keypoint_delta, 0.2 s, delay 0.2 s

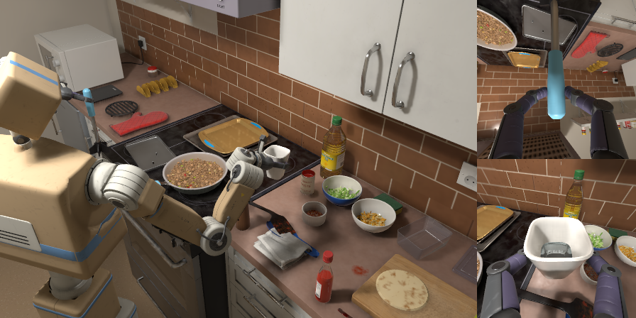R 107 810 1193, 52 48 70, 80 0 -59, 62, tips 0 -39 146, 0 40 146. L -597 666 1430, 48 57 67, -81 0 59, 22, tips 0 19 145, 0 -19 146. Base. Camera 1946, -2 56 83, 100 3 0

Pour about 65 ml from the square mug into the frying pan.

R442506550482500499469501531t500536488i500449480 L500500500511499491487499508t500471485i500544472 B500500500
